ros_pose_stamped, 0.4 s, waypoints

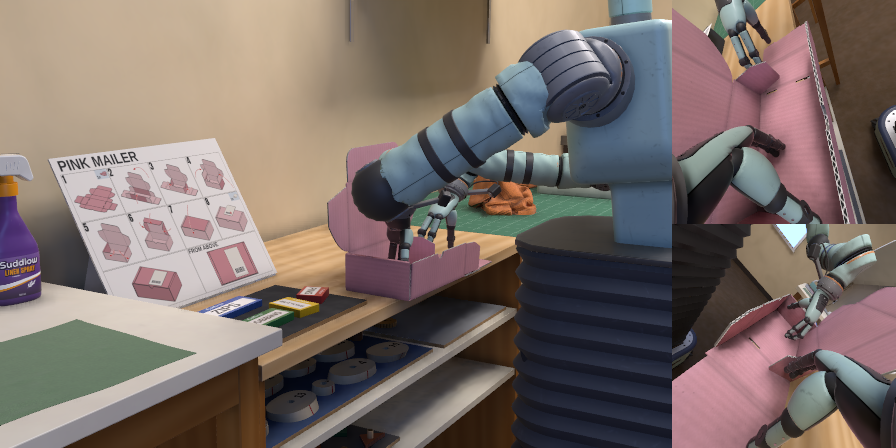R 460 -204 796, 6 8 -99, 12 99 9, 81, tips 13 -10 103, 17 88 104, 4 89 105. L 429 20 791, -17 34 -93, -57 74 37, 81, tips 13 10 103, 18 -85 106, 3 -84 105. Base. Camera -341 1462 1196, 52 -83 -19, -85 -53 0
right_pose: {position: {x: 0.4597, y: -0.2037, z: 0.7962}, orientation: {x: 0.063, y: 0.997, z: 0.041, w: 0.028}}
right_gripper: {position: 0.0806}
right_thumb: {thumb_x: 0.0125, thumb_y: -0.0099, thumb_z: 0.1033}
right_index: {index_x: 0.0167, index_y: 0.0876, index_z: 0.1045}
right_middle: {middle_x: 0.0036, middle_y: 0.0889, middle_z: 0.1051}
left_pose: {position: {x: 0.4291, y: 0.0200, z: 0.7909}, orientation: {x: 0.310, y: -0.931, z: -0.191, w: 0.030}}
left_gripper: {position: 0.0806}
left_thumb: {thumb_x: 0.0127, thumb_y: 0.0099, thumb_z: 0.1034}
left_index: {index_x: 0.0177, index_y: -0.0849, index_z: 0.1056}
left_middle: {middle_x: 0.0030, middle_y: -0.0843, middle_z: 0.1054}
base: {forward: 0.0000, left: 0.0000, turn_left: 0.000}

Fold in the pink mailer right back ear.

right_pose: {position: {x: 0.4588, y: -0.1473, z: 0.7953}, orientation: {x: 0.054, y: 0.988, z: 0.033, w: 0.144}}
right_thumb: {thumb_x: 0.0124, thumb_y: -0.0099, thumb_z: 0.1033}
right_index: {index_x: 0.0176, index_y: 0.0885, index_z: 0.1040}
right_middle: {middle_x: 0.0036, middle_y: 0.0896, middle_z: 0.1058}
left_pose: {position: {x: 0.4270, y: 0.0225, z: 0.7791}, orientation: {x: 0.307, y: -0.927, z: -0.212, w: 0.039}}
left_thumb: {thumb_x: 0.0129, thumb_y: 0.0096, thumb_z: 0.1035}
left_index: {index_x: 0.0188, index_y: -0.0960, index_z: 0.1016}
left_middle: {middle_x: 0.0060, middle_y: -0.0993, middle_z: 0.1035}
base: {forward: 0.0000, left: 0.0001, turn_left: 0.000}
